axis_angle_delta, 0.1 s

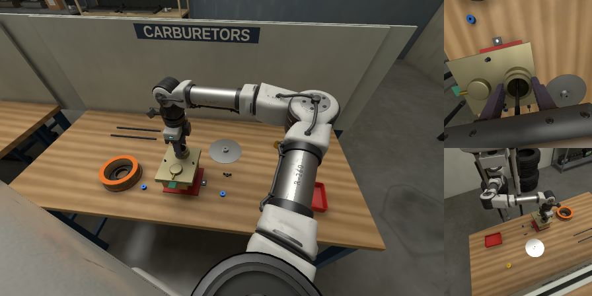R 585 366 154, 0 1 -100, 94 33 0, 46. Base. Head 26 47. Camera 242 35 639, 61 30 -73, 44 -90 0

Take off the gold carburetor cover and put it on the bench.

position: 0.0 0.0 0.6; gripper: 3.7
base: 0.0 0.0 0.0
head: 0.1 0.0
